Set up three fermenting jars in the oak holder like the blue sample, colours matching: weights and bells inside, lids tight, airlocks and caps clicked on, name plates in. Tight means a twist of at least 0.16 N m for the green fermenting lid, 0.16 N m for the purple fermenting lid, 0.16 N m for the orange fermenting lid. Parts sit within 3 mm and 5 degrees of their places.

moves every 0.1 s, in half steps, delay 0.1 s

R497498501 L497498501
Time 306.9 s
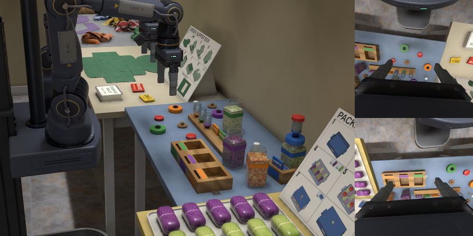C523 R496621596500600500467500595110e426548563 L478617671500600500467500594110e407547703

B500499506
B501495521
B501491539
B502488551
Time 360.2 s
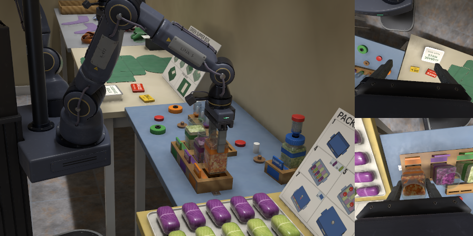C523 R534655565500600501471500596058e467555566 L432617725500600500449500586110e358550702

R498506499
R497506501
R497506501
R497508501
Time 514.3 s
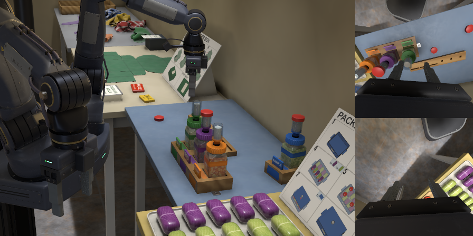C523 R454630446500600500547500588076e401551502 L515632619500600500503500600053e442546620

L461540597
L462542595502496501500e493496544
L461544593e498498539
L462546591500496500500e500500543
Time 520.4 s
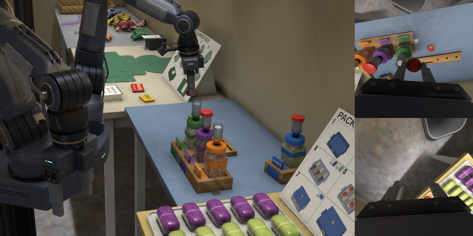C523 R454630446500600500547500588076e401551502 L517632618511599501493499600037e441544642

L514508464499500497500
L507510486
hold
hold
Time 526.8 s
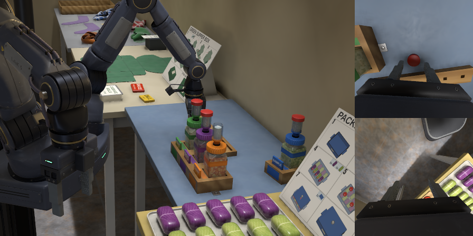C523 R454630447500600500547500588076e401551502 L519678646500600500494500600053e473557635

L499502502
L499514502
L497526501
L497530501
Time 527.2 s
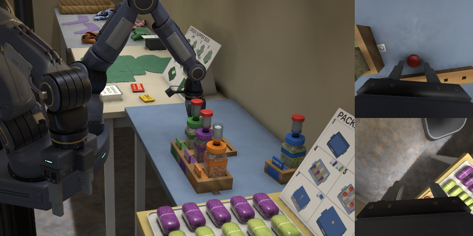C523 R454630447500600500547500588076e401551502 L519680646500600500494500600053e474558635

L497528501
L497516501
hold
hold
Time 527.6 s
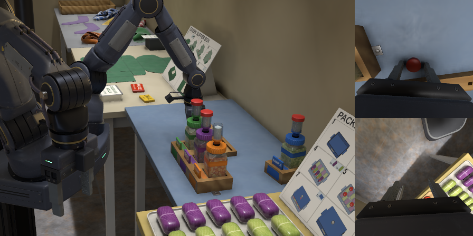C523 R454630447500600500547500588076e401551502 L519685646500600500494500600053e478560635

L497498501500500500473
hold
L499500502
hold
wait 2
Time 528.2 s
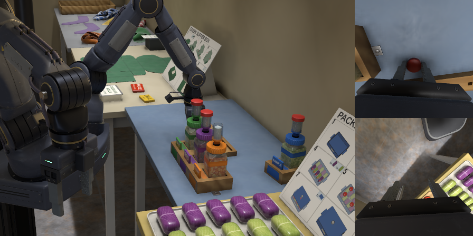C523 R454630447500600500547500588076e401551502 L519685646500600500494500600038e478561635

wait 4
L500498500
hold
hold
L497500501
hold
L497496501
L500476500
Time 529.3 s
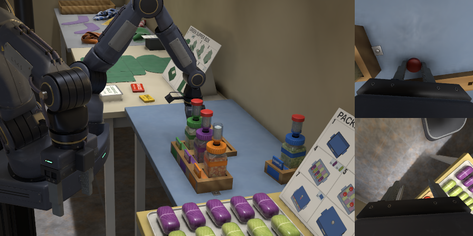C523 R454630447500600500547500588076e401551502 L519685646500600500494500600037e478561635

L500452500
L499424497499500497500
L500406491500500496500
L501396485
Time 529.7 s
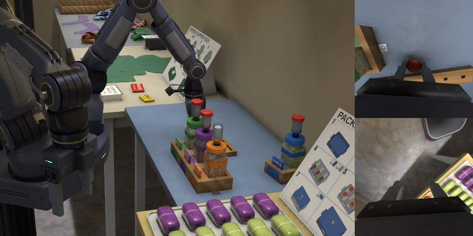C523 R454630447500600500547500588076e401551502 L519676646501600500493500600037e471556635

L505398478501500498500
L508396468e437474504
L507404461501500498500e447480502
L509406448500500496500e454486501
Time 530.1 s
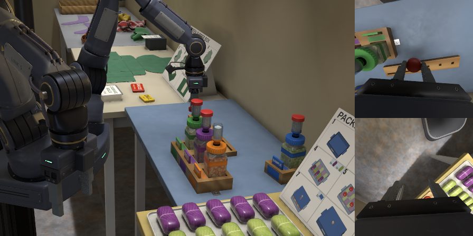C523 R454630447500600500547500588076e401551502 L520653641503600500494500600037e455548637

L509414439
L513424428501500498500
L515432418499500497500
L516444409500500496500
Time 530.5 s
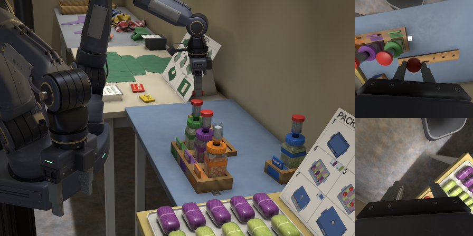C523 R454630447500600500547500588076e401551502 L522635628505600501494500600037e447546637

L515456406500500496500
L516468403
L518478399499500497500
L518488399500500496500
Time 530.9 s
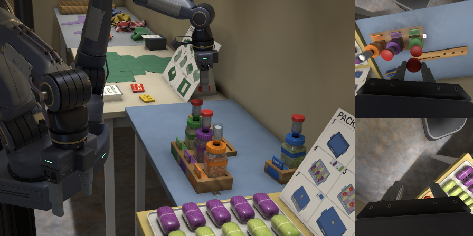C523 R454630447500600500547500588076e401551502 L526624607508600501493500600037e448546627

L518496395
L517506396497500496500
L516516403497500496500e521528430
L516526407500500496500
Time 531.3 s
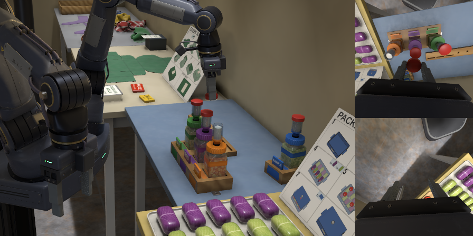C523 R454630446500600500547500588076e401551502 L530624584510599501493500600037e453550613

L514534420500500496500
L510534446
L505528473
L500516491
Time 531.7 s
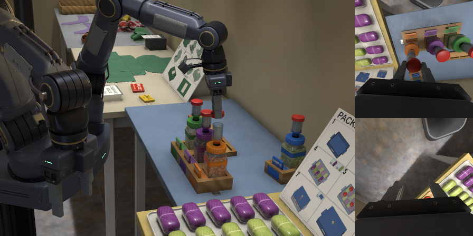C523 R454630446500600500547500588076e401551502 L533631566512599502493499600037e457557600

hold
hold
hold
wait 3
L500498504
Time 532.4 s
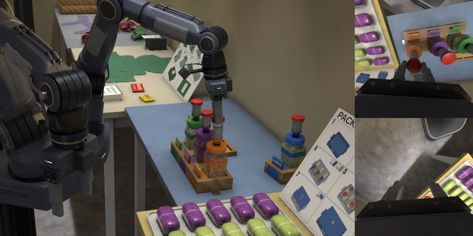C523 R454630446500600500547500588076e401551502 L534633565513599501493500600037e458558599

hold
L498498504
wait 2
L496510503
L495518502
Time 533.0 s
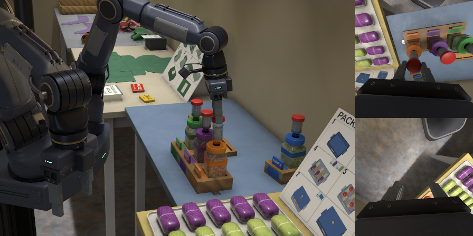C523 R454630446500600500547500588076e401551502 L534633565513599501493500600037e458558599

L499514502
L503504504
L503502504499500506500
L501502503498500512500
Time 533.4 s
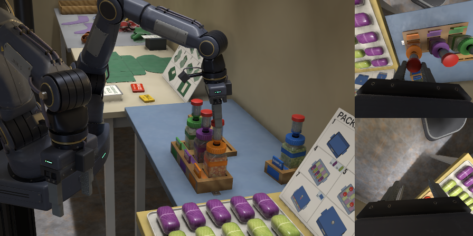C523 R454630446500600500547500588076e401551502 L534636565513599501493500600037e458558599

L498502504498500517500
L496502503498500517500
hold
hold
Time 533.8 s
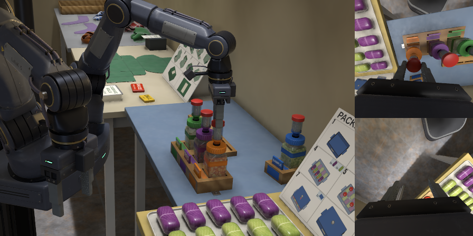C523 R454630446500600500547500588076e401551502 L534636565501600500493500600037e464561599

hold
hold
L499506502
L499514502
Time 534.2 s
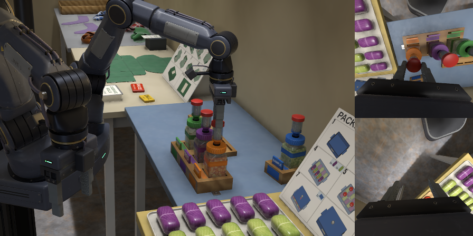C523 R454630446500600500547500588076e401551502 L534636565500600500493500600037e464561599

L498518504
L498520504
hold
L498520504501500503500
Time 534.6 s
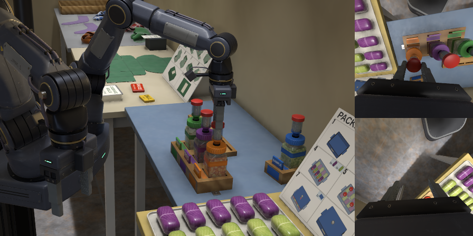C523 R453630446500600500547500588076e401551502 L534637565501600499493501600037e464561599

hold
hold
L498526504
L498532504
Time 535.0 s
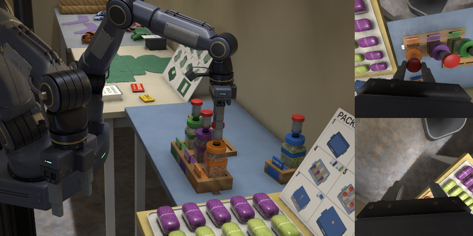C523 R453630446500600500547500588076e401551502 L534637565501600499494501600037e465562599

hold
hold
hold
L498522504
L498512504
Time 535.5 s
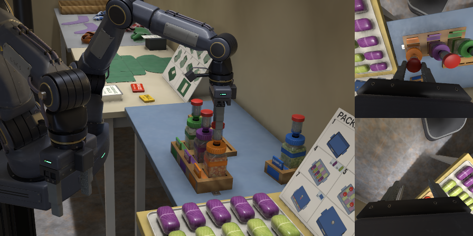C523 R453630446500600500547500588076e401551502 L534638565501600499494501600038e465562599

L498504504
L496496503
hold
L496494503
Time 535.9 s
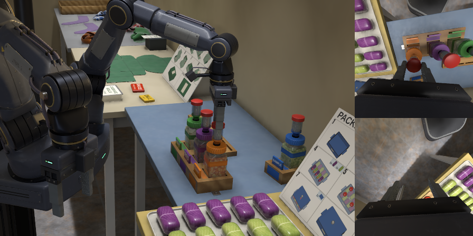C523 R454630446500600500547500588076e401551502 L534638565500600500493500600037e465562599

hold
hold
L498496504
L498498504500500500516
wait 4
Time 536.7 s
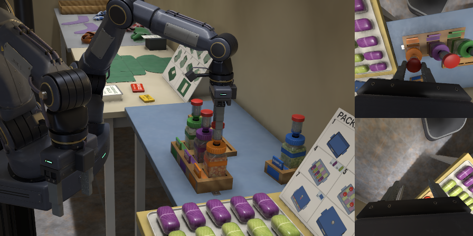C523 R454630446500600500547500588076e401551502 L534638565500600500493500600037e464561599

hold
hold
hold
hold
L496478503
